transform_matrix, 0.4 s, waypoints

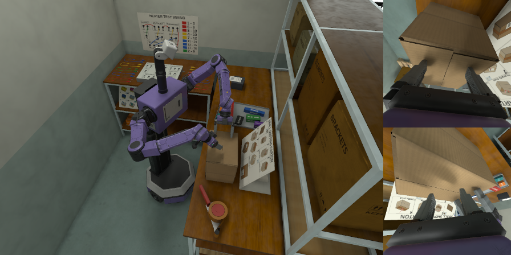R 538 -91 251, 26 54 -80, -92 38 -5, 60. L 521 21 221, 25 -44 -86, 88 48 0, 94. Base. Camera 927 -859 1276, -42 56 -72, 81 59 -1
right matrix: -0.279 -0.924 0.261 0.538 -0.751 0.380 0.541 -0.091 -0.599 -0.045 -0.800 0.251; gripper: 0.060
left matrix: -0.416 0.875 0.246 0.521 0.756 0.483 -0.442 0.021 -0.505 0.002 -0.863 0.221; gripper: 0.094
base: 0.000 0.000 0.000

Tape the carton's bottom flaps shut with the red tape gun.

right matrix: -0.003 -0.989 0.150 0.555 -0.898 0.069 0.435 -0.128 -0.440 -0.134 -0.888 0.265
left matrix: -0.419 0.874 0.246 0.524 0.761 0.486 -0.429 0.021 -0.495 0.008 -0.869 0.210
